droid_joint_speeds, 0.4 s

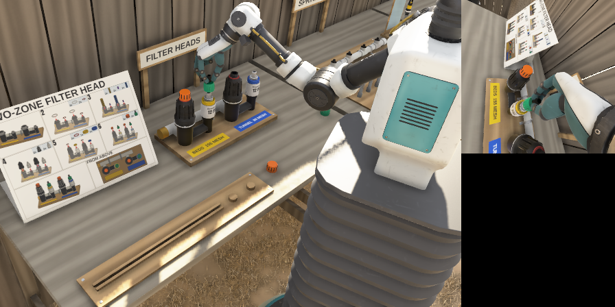R joints 36 10 85 30 -90 -30, 589 -234 226, 0 0 -100, 82 57 0, 7, tips 15 34 124, 23 55 125, 7 57 125, -10 43 56, -22 42 50. Torso joints 460. Base. Camera 9 880 987, 30 -70 -65, -89 -45 6

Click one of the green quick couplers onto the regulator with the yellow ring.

[0.00, 0.00, -0.03, 0.00, 0.03, -0.02, 1.00, -0.001, -0.008, 0.003, 0.002, 0.003, 0.003, -0.001, 0.004, 0.003, 0.000, 0.000, 0.000, 0.000, 0.000, 0.000, 0.000, 0.000, 0.000, 0.000]
